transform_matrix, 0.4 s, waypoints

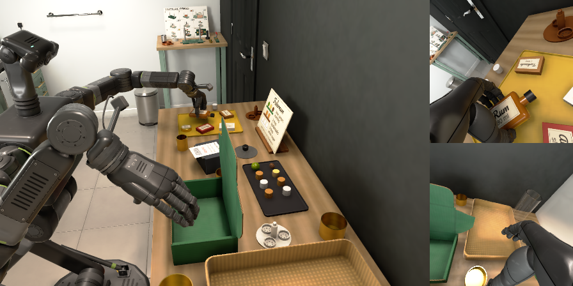R 474 -407 315, 7 23 -97, 96 -28 0, 96, tips 15 -12 123, 21 106 124, 4 106 125, -13 107 122, -28 104 102. L 501 553 52, 0 -1 -100, -34 -94 1, 55, tips 16 -10 124, 21 -79 125, 4 -79 125, -13 -78 122, -27 -75 109. Base. Camera 577 -878 731, -1 86 -51, 100 -1 -3
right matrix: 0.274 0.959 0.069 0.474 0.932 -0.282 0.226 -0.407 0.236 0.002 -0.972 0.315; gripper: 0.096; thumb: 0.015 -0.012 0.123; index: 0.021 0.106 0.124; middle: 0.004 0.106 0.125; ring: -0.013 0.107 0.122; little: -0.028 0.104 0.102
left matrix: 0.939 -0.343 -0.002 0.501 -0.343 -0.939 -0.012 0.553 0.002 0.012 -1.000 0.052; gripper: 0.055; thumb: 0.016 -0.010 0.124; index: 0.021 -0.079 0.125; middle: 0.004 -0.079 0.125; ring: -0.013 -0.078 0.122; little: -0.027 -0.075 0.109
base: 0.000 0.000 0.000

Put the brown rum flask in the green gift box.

right matrix: 0.274 0.959 0.069 0.474 0.932 -0.282 0.227 -0.407 0.237 0.002 -0.971 0.315
left matrix: 0.803 -0.595 -0.037 0.507 -0.597 -0.801 -0.055 0.413 0.003 0.066 -0.998 0.100; gripper: 0.040; thumb: 0.016 -0.034 0.120; index: 0.021 -0.067 0.123; middle: 0.004 -0.071 0.123; ring: -0.012 -0.074 0.121
